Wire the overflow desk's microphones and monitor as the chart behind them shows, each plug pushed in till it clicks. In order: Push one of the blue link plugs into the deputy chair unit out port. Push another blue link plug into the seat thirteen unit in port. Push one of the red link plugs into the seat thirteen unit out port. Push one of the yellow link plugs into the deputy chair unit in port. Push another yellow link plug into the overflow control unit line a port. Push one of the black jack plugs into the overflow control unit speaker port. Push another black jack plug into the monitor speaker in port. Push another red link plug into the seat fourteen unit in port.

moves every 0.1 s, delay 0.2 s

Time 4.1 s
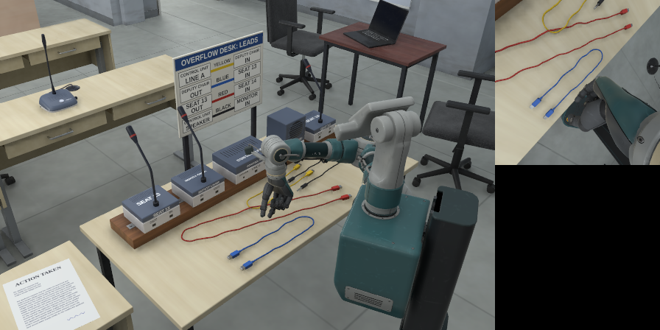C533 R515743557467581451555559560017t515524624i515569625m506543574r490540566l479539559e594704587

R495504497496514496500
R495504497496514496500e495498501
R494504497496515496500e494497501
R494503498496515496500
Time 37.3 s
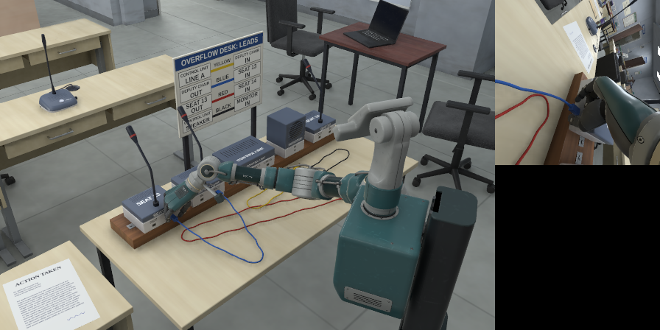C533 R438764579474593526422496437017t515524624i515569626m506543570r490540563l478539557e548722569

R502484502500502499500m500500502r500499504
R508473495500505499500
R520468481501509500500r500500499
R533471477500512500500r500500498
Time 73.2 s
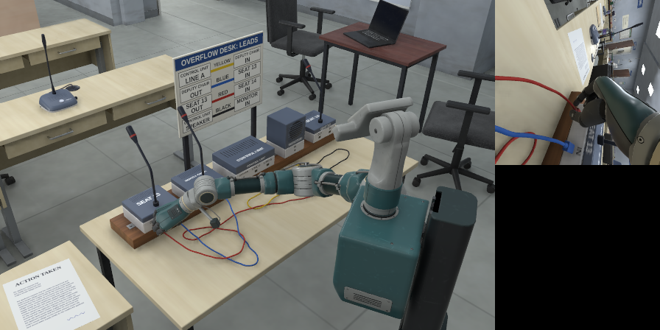C533 R430765562459581541427498432001t515535624i516558626m506543574r490540566l479539559e547720571

Rt500504500i501495500
Rt500505500i500498500
R500499499t501505498i501494498
Rt501510497i502489496m500500498r500501498l500501498
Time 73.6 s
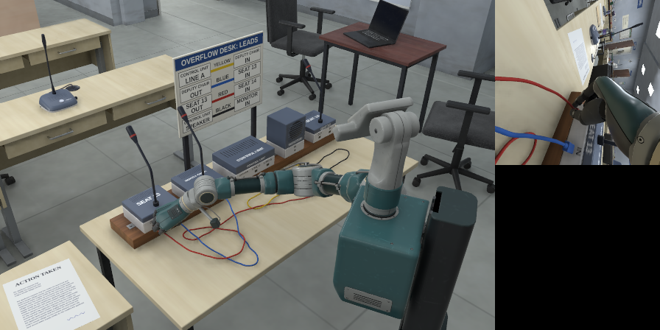C533 R430765561459581541427498432000t515536625i517554626m506543574r490540566l479539559e547720571

Ri502488496m500500497r500500497l501500497
Rm500500497l501500497
R500499499m500500497r500500497l501500497
R500499500m500500497r500500497
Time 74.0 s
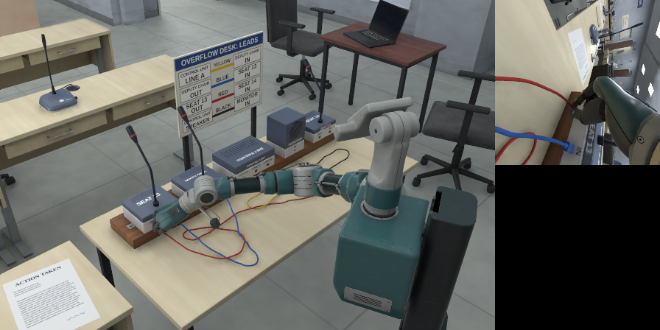C533 R430765561459581541427498432000t515537625i517553626m506543572r490540564l479539557e547720571

R499499502m500500497r500500497l500501498
R498499504m500500497r500501498
R496499506m500501498
R495499508
R494499510t500510497m500500501
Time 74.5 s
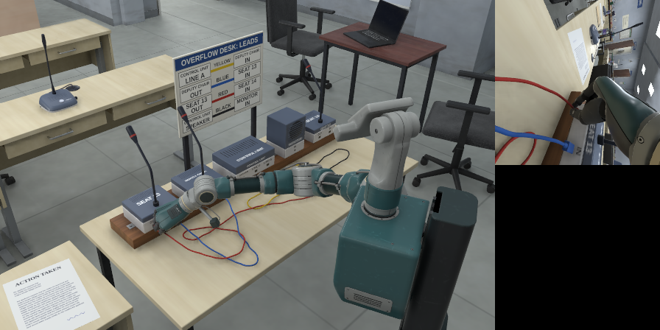C533 R430765562459582541427498432000t516537625i517553626m506543568r490540560l479540554e547720571

R494499511t500511497i501488496m500500501
R493499511t500513496i501487495
R495499510t500514496i502485495m500500499l500501500
Rt500515495i502485494r499501499l500501499
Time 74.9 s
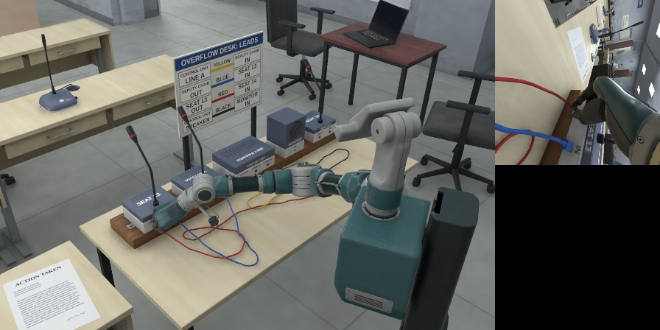C533 R429765563459582541427498432000t516537625i517553626m506544568r491541560l479540554e546719570

R497499509t501516495i503483494m500500498
R498500504t500517494i503482493r500501498
R499500502t501518493i503480492m500501498r500501498l500500499
Rt499519493i500479491m500501498
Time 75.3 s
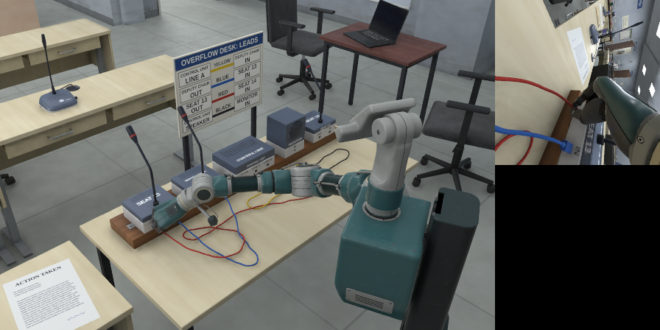C533 R428765563459582540427498431000t516538625i517553626m506544566r490542559l479541553e545719570

Ri501479491r500501498l500501498
Rm500500498
hold
R500499499500500500500
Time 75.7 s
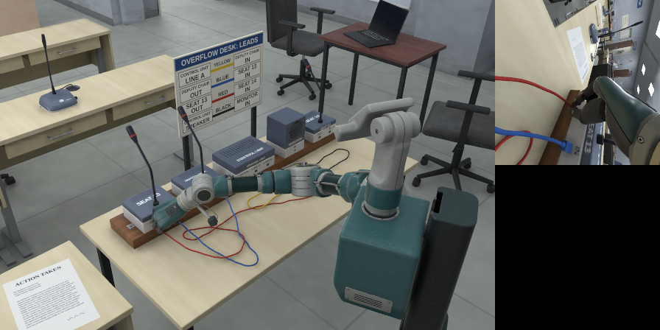C533 R428765563459582541427497432000t517537625i519553626m506545564r490543557l478541552e545719570

hold
Ri504480492
Rt500513496i502486495m500500501
Rt500509497i502489496m500500502r500499501l501499502
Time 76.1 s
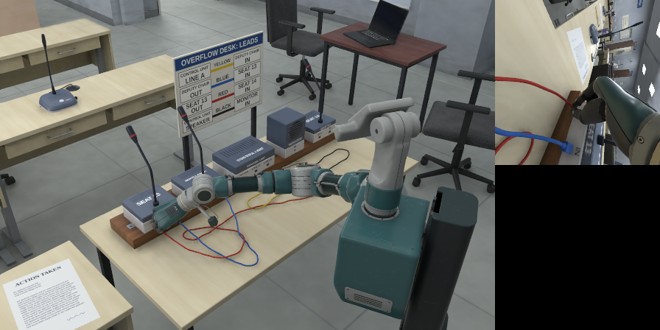C533 R429765563459582540427497432000t516538625i516553626m506545563r490543556l478542551e546719570

R501499499500500500500m500499504r500499503l501499503
Rm500499504r500499503
hold
Rm500500502r500499502l500499501
hold
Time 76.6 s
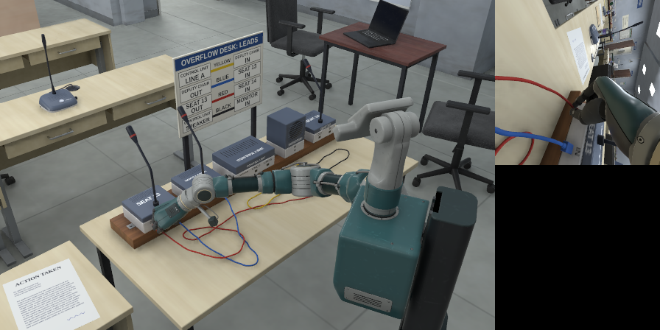C533 R429765563459582540427497432000t516537625i516554626m506544566r490542558l479541553e546719570

Rt500504498i501495498m500500502r500500502l500500502
Rt499493500i499508500m500500504r500499503l501499502
Rt499484500i498519500m500500505r500498503l501498503
R500499498t499483500i498520499m500500505r500498503l500498503
Rt500488500i499513500m500500502r500500502l500500502
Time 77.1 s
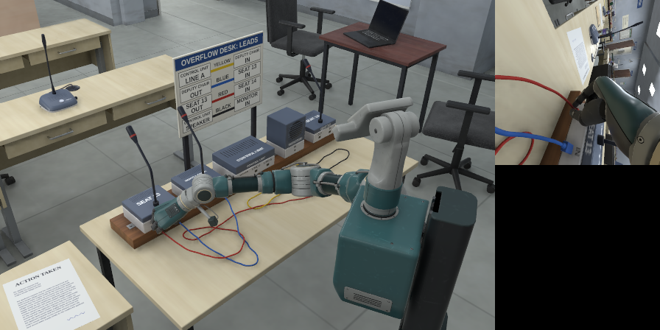C533 R429765563459582540427497432001t515535624i516556626m506544571r491541562l479540556e546719570

Rt500495500m500500501
Rt500499500i500501500r500501501l500501501
hold
hold
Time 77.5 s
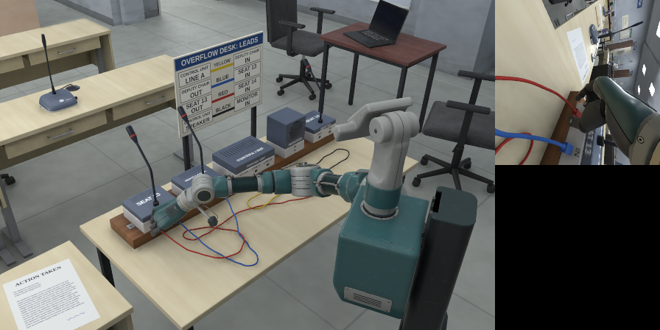C533 R428765562459582540427497432024t515520625i515574626m506544574r491540565l479539559e546719570

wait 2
R502497499
R506481496501501501500
R511463492502503501500
R523462485501508501500
R535476484501513500500
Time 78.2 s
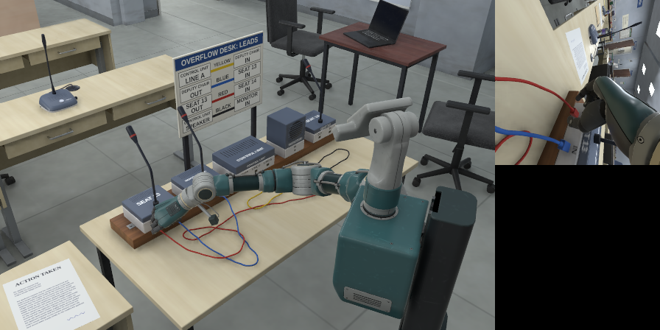C533 R430760562459581541427497432024t515520625i515574626m506544574r491540565l479539559e547719571

R543490499501517500500
R544495519501518500500
R544499534500517499500
R542501539500516499500
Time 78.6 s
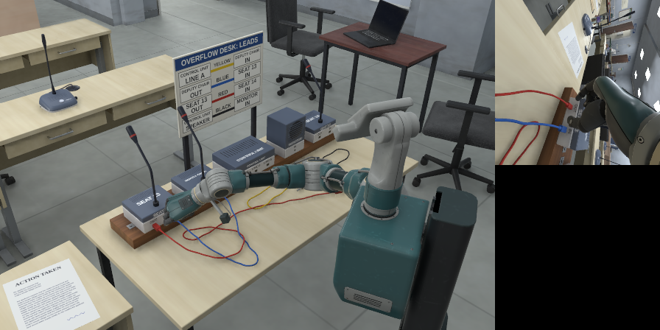C533 R444751560467581549415498447024t515520625i515574625m506544574r491540565l479539559e555718576

R539501541501515500500
R538501542501515500500
R537500543501515499500
R537500543501515499500
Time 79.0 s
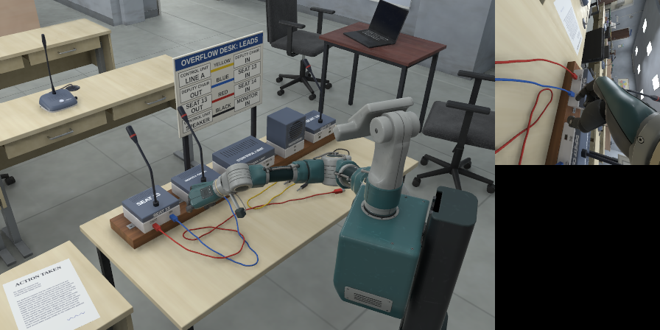C533 R461752576478581555406498466024t515520625i515574625m506544574r491540565l479539559e571717581

R536501543501514500500
R536500543501514500500e531484507
R536500543501514500500e528482506
R537500543501514499500
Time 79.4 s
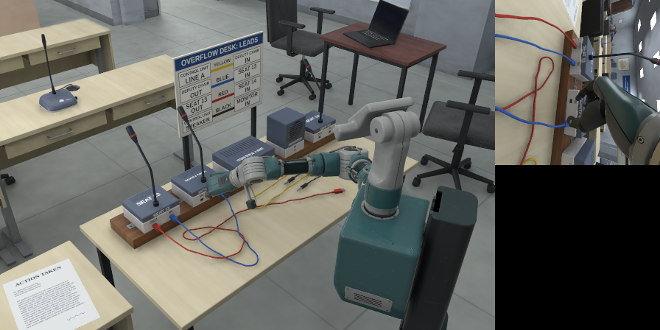C533 R476752594490580559401498486024t515520625i515574625m506544574r491540565l479539559e584713584

R537501543501514499500
R537500544501515500500
R536500543501515500500
R536500543501514499500
